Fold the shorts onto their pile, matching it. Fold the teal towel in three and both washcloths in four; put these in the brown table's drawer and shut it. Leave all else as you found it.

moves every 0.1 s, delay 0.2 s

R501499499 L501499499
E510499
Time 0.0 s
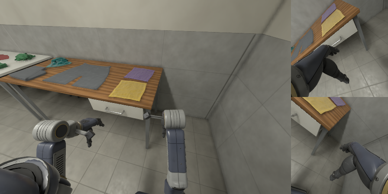C540 R528626338500600500520500598096t515488623i521606624m504606625r487607622l472604602e525629259 L435627327500600500481500402096t515512623i521394624m504394625r487393622l472396602e424634253 E511540

E534496
R500500499 E566493
E597490
E618488
E624487
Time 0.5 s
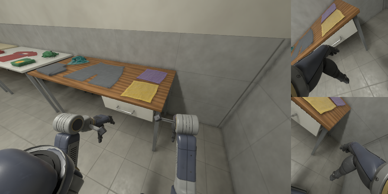C539 R546626332500600500537500593096t515488623i521606624m504606625r487607622l472604602e529629254 L453627337500600500464500407096t515512623i521394624m504394625r487393622l472396602e428634267 E521539

E613488
E586491
E551495
hold
hold
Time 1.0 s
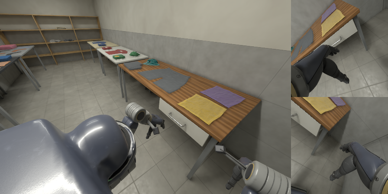C535 R593627289500600500582500557096t515488623i521606624m504606625r487607622l472604602e536630234 L519628345500600500418500443096t515512623i521394624m504394625r487393622l472396602e460635301 E555535

hold
hold
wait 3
R500496498e500496500 L499496499e500496500
R500489498e500490500 L499489499e500490500
R499483499e500483500 L500483499e501483499
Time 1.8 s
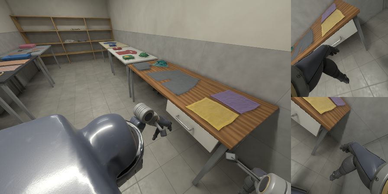C535 R596627285500600500585500553096t515488623i521606624m504606625r487607622l472604602e536631232 L525628344500600500415500447096t515512623i521394624m504394625r487393622l472396602e463636302 E558535

R499478499e500479501 L500478499e500479502
R500474499e501477504 L500474499e498476508
R500475499e501478503 L500474499e497477507
R500478499e501479501 L500478498e499479502
R500480499e500480500 L500480498e500480499
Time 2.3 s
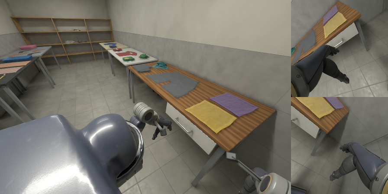C535 R596626284500600500585500553096t515488623i521606624m504606625r487607622l472604602e537630233 L525627344500600500415500447096t515512623i521394624m504394625r487393622l472396602e462635304 E558535

R500480498e500480500 L500479498e501480499
R499480498e500480499 L499479499e501480499
R499479499e500480500 L499479499e500479501
R500479499e500480501 L500479499e500480501
R500479499e500480500 L500479499e500480500
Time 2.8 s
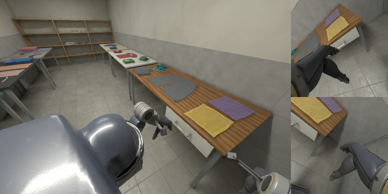C535 R596625284500600500585500553096t515488623i521606624m504606625r487607622l472604602e537630233 L525627344500600500415500447096t515512623i521394624m504394625r487393622l472396602e462635305 E558535

R500479499e500480500 L499479499e500480499
R500480499e500480500 L499479498e500480499
R500481498e500481499 L500481498e500481498
R499485498e499483496 L500485499e502483492
R499491499e499489495 L500491499e503489491
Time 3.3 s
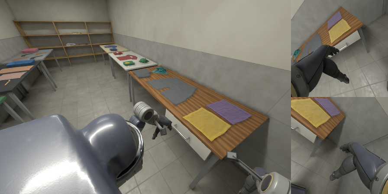C535 R596625285500600500585500553096t515488623i521606624m504606625r487607622l472604602e537630233 L525626344500600500415500447096t515512623i521394624m504394625r487393622l472396602e462635305 E558535

Re499496498 Le501496496
R500500498
hold
hold
hold
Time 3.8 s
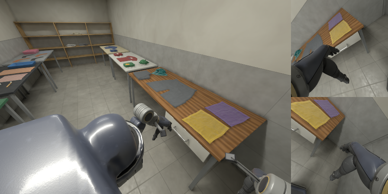C535 R596627284500600500585500553096t515488623i521606624m504606625r487607622l472604602e536631232 L525628344500600500415500447096t515512623i521394624m504394625r487393622l472396602e463636302 E558535

hold
B501503500
R500499499 B502507500
L499500500 B503511499
B504514499
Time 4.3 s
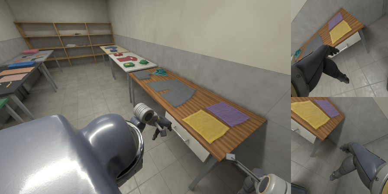C535 R596627285500600500585500553096t515488623i521606624m504606625r487607622l472604602e536631232 L525628344500600500415500447096t515512623i521394624m504394625r487393622l472396602e463636303 E558535

B505517499
B506521500
B506524499
B507527499
B508531499
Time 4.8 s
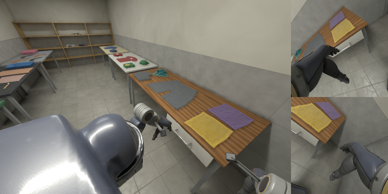C535 R596627285500600500585500553096t515488623i521606624m504606625r487607622l472604602e537631231 L525628344500600500415500447096t515512623i521394624m504394625r487393622l472396602e463636301 E558535

B510534499
B510537498
B511540498
B512543498
B513545498
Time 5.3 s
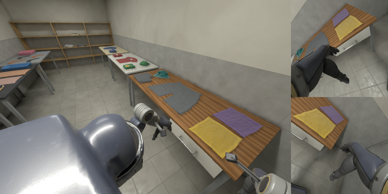C535 R596627285500600500585500553096t515488623i521606624m504606625r487607622l472604602e537631230 L525628344500600500415500447096t515512623i521394624m504394625r487393622l472396602e463636300 E558535

B513548498
B514551498
B514553498
B515555498
B516557498
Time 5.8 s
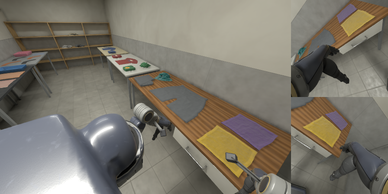C535 R596627285500600500585500553096t515488623i521606624m504606625r487607622l472604602e537631229 L525628344500600500415500447096t515512623i521394624m504394625r487393622l472396602e464636300 E558535

B517559497
B517560497
B517562497
B517563497
B518564497
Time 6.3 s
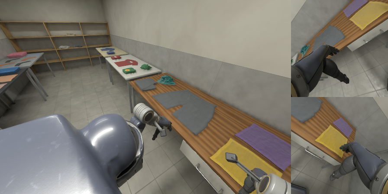C535 R596627284500600500585500553096t515488623i521606624m504606625r487607622l472604602e537631228 L525628344500600500415500447096t515512623i521394624m504394625r487393622l472396602e464636299 E558535

B518565498
B518567498
B518567497
B519567497
B519567497
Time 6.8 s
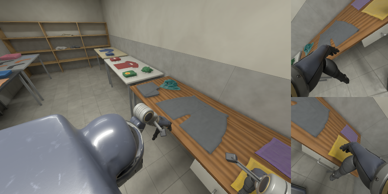C535 R596627285500600500585500553096t515488623i521606624m504606625r487607622l472604602e537631228 L525628344500600500415500447096t515512623i521394624m504394625r487393622l472396602e464636298 E558535

B519568497
B518568497
B518567497
B518566497
B518565498
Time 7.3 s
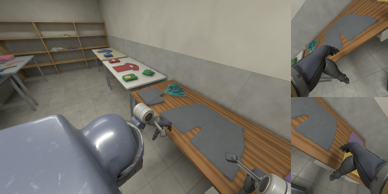C535 R596627284500600500585500553096t515488623i521606624m504606625r487607622l472604602e537631228 L525628344500600500415500447096t515512623i521394624m504394625r487393622l472396602e464636298 E558535

B518565498
B518564497
B518562497
B517560497
B516559498
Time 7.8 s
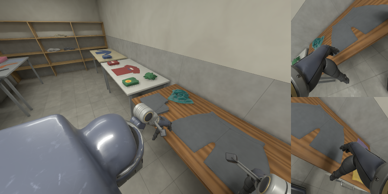C535 R596627284500600500585500553096t515488623i521606624m504606625r487607622l472604602e537631228 L525628344500600500415500447096t515512623i521394624m504394625r487393622l472396602e464636298 E558535

B516557498
B515555498
B514553497
B514551497
B514549498
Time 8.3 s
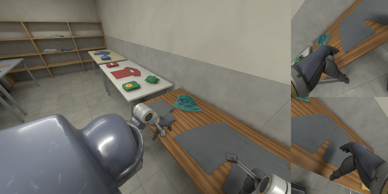C535 R596627284500600500585500553096t515488623i521606624m504606625r487607622l472604602e537631228 L525628344500600500415500447096t515512623i521394624m504394625r487393622l472396602e464636299 E558535

B513546499
B512543498
B511540498
B510537498
B509534499
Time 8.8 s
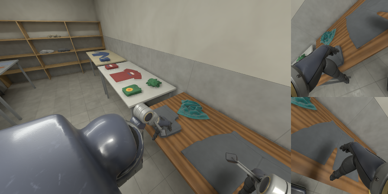C535 R596627284500600500585500553096t515488623i521606624m504606625r487607622l472604602e537631229 L525628344500600500415500447096t515512623i521394624m504394625r487393622l472396602e464636299 E558535

B508531499
B508528499
B507525499
B506521499
B505517499
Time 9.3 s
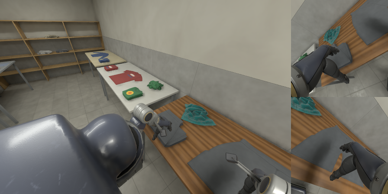C535 R596627284500600500585500553096t515488623i521606624m504606625r487607622l472604602e537631230 L525628344500600500415500447096t515512623i521394624m504394625r487393622l472396602e464636300 E558535

B504514499
B503511500
B502507500
B501503500
hold
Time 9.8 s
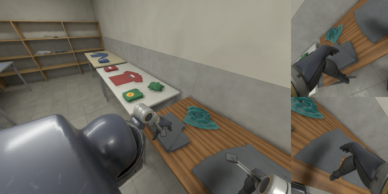C535 R596627284500600500585500553096t515488623i521606624m504606625r487607622l472604602e537631231 L525628344500600500415500447096t515512623i521394624m504394625r487393622l472396602e463636301 E558535

hold
hold
hold
hold
E491501
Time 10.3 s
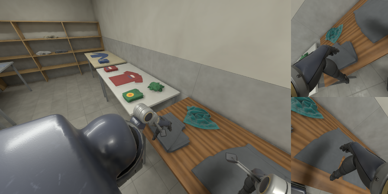C535 R596627284500600500585500553096t515488623i521606624m504606625r487607622l472604602e536631232 L525628344500600500415500447096t515512623i521394624m504394625r487393622l472396602e463636302 E558535

E467505
E434510
E402515
E382518
E378519
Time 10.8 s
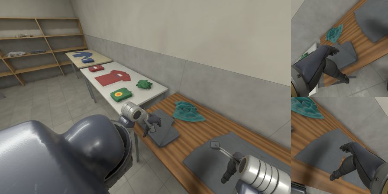C536 R586627300500600500575500567096t515488623i521606624m504606625r487607622l472604602e536630238 L505628347500600500426500433096t515512623i521394624m504394625r487393622l472396602e451635295 E548537

E390517
E417512
hold
hold
hold
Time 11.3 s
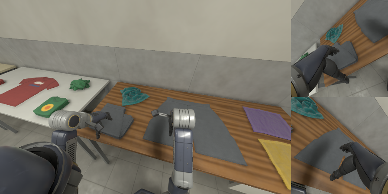C542 R534625337500600500526500597096t515488623i521606624m504606625r487607622l472604602e527629257 L441626331500600500475500403096t515512623i521394624m504394625r487393622l472396602e425634258 E515542

hold
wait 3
E497505
E489525
E476554
E464581
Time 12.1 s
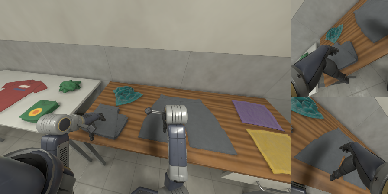C543 R529625339500600500521500598096t515488623i521606624m504606625r487607622l472604602e526628259 L436626328500600500480500402096t515512623i521394624m504394625r487393622l472396602e424633254 E512543

E459591
E464579
E477550
hold
hold
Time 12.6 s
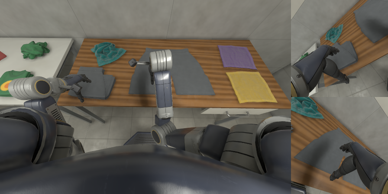C566 R509619347500600500503500600096t515488623i521606624m504606625r487607622l472604602e521622268 L420620320500600500498500400096t515512623i521394624m504394625r487393622l472396602e421627245 E501566

hold
hold
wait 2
B501500500
B508502500
B519506501
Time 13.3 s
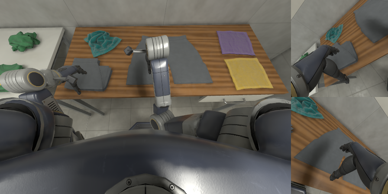C569 R507618348500600500500500600096t515488623i521606624m504606625r487607622l472604602e520622269 L418620318500600500500500400096t515512623i521394624m504394625r487393622l472396602e421627244 E500569

B531510502
B541513503
B548516504
B552517504
B552516503
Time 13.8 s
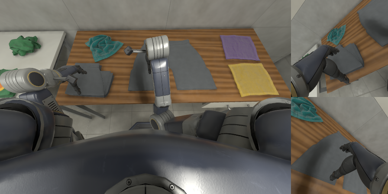C569 R507618348500600500500500600096t515488623i521606624m504606625r487607622l472604602e521622267 L418619319500600500500500400096t515512623i521394624m504394625r487393622l472396602e422627242 E500569

B548515503
B541513503
B532510502
B521506501
B509503500
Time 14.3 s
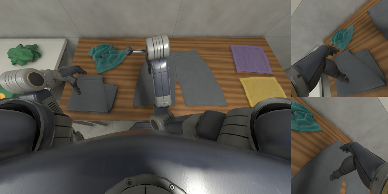C569 R507619347500600499500501600096t515488623i521606624m504606625r487607622l472604602e521622266 L418620318500600499500499400096t515512623i521394624m504394625r487393622l472396602e422627241 E500569

hold
hold
hold
hold
hold
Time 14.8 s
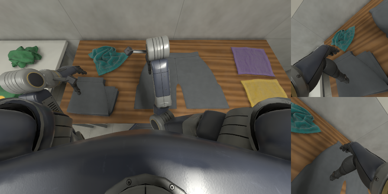C569 R507618348500600500500500600096t515488623i521606624m504606625r487607622l472604602e520622270 L418619318500600500500500400096t515512623i521394624m504394625r487393622l472396602e421627245 E500569

hold
hold
hold
hold
hold
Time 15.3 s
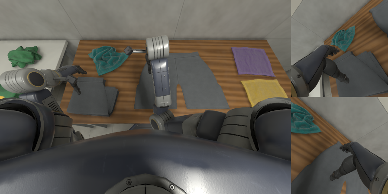C569 R507618348500600500500500600096t515488623i521606624m504606625r487607622l472604602e520622269 L418620318500600500500500400096t515512623i521394624m504394625r487393622l472396602e421627244 E500569

R501504500e500504501 L501504500e499504500
R501512500e500512500 L501512499e499512500
R501519499e500519500 L501519499e501519500
R501523498e502522499 L501523499e505523500
R501524499e502522498 L501524499e506523500
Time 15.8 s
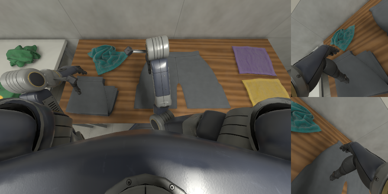C569 R507619348500600500500500600096t515488623i521606624m504606625r487607622l472604602e520621269 L418620319500600500500500400096t515512623i521394624m504394625r487393622l472396602e422626244 E500569

R501521499e500521500 L501521499e501521500
R501515499e497518503 L501514499e491517501
R501506499e496510503 L501506498e490509502
hold
L501499499
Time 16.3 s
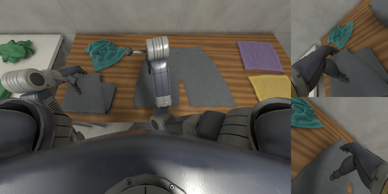C569 R507619348500600500500500600096t515488623i521606624m504606625r487607622l472604602e520621269 L418620319500600500500500400096t515512623i521394624m504394625r487393622l472396602e422626244 E500569

hold
hold
R502500505501496499500t500503501i500497501m500497500r500497500l500498501 L507500498500504500500t500497501i500503501m500503500r500503500l500502501
R503500512501492498500t500511501i500489501m500488500r500488500l500491504 L514500497500508500500t500489501i500511501m500512500r500512500l500509504
R505501519502489497500t500512501i500489501m500488500r500488500 L521500495500512500500t500488501i500511501m500512500r500512500
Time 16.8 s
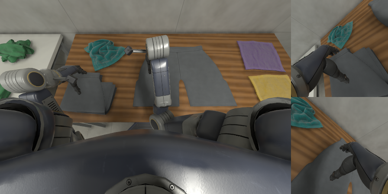C569 R507618348500600500499500600096t515488623i521606624m504606625r487607622l472604602e520622269 L419620318500600500499500400096t515512623i521394624m504394625r487393622l472396602e421627244 E500569

R506502523503486496500t500513500i500488500m500488500r500489500 L525501494500515500500t500487500i500512500m500512500r500512500
R506502524503484496500t500511500i500489500m500488500r500488500l501494503 L527502494500515500500t500489500i500511500m500512500r500512500l501506503
R506503523503484496500t500512500i500489500m500488500r500488500l501487503 L528503494500515500500t500488500i500511500m500512500r500512500l501513503
R506505523504485496500t500514500i500489500m500488500r500488500 L528504493500516500500t500486500i500511500m500512500r500512500
R505505523504485496500t500501500i500499500m500497500r500495500l500492501 L528505493500516500500t500499500i500501500m500503500r500505500l500508501
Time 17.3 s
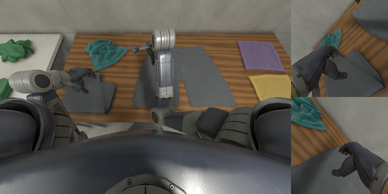C569 R509619360507600505474497597068t515505624i521588626m504588625r488589622l472594607e521620276 L431620316500600500474500403068t515495624i521412626m504412625r488411622l472406607e425628244 E500569

R506506522503484496500t500508500i500497500m500498500r500495500l500496500 L528505493501516500500t500492500i500504500m500502500r500505500l500504500e514503498
R506507522503484496500t500501500i500497500m500497500l500497500 L528506493501516500500t500499500i500503500m500503500r500503500l500503500e515503498
R506507522503485496500t500503500m500495500r500496500l500496500 L528506493500516500500t500497500m500505500r500504500l500504500e523504502
R506508522503485496500i500499500m500498500 L529507493500516500500t500498500m500501500e536505506
R506509521503484496500t501514498i500493499m500497499 L529508493500515500500t501484497i500508499m500504499e546505507
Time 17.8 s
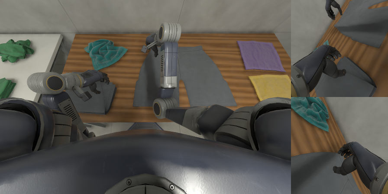C569 R512623374513598513446496584049t515516625i521580626m504580625r488579622l473581609e523618283 L446624313499600500446500416049t515484625i521421626m504420625r488422622l473419609e433630244 E500569

R506510521504484496500t500502500i500497500m500498500 L529509492500515500500t500498500i500502500m500502500e546502505
R506510521504485497500t500509499i500494500m500496500 L529510491500516500500t500493499i500506500m500504500e539498499
R506510520503485496500t499495500i500501500m500500501 L529510491500516500500t499507501i500498500m500500501e528496494
R506510520503484496500t500496500 L528510492500516500500m500499500e521496492
R505511520503484496500m500501500 L528511492500515500500m500499500e518496492
